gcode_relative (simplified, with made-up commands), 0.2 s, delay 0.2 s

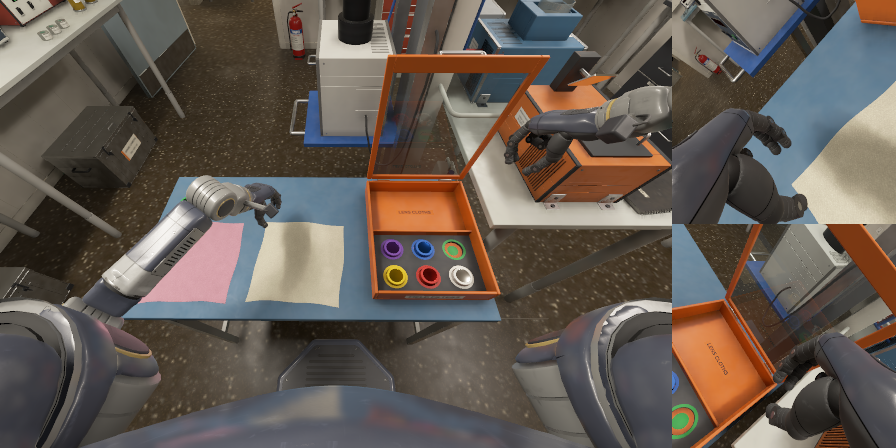R 476 -382 302, 0 0 -100, 89 46 0, 22, tips 15 28 124, 23 65 125, 6 65 125, -10 40 66, -21 39 59. L 497 188 85, 0 0 -100, -96 29 0, 54, tips 15 -12 124, 24 -82 126, 7 -81 125, -10 -41 66, -21 -39 59. Base. Head 0 58. Camera 102 -1 665, 53 0 -85, 0 -100 0

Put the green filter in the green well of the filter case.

T1 G91 G1 X0.0 Y0.0 Z0.0 A0.0 B0.0 C0.0 S22.2
T2 G91 G1 X15.0 Y45.7 Z-3.3 A-0.1 B-0.1 C2.6 S54.1
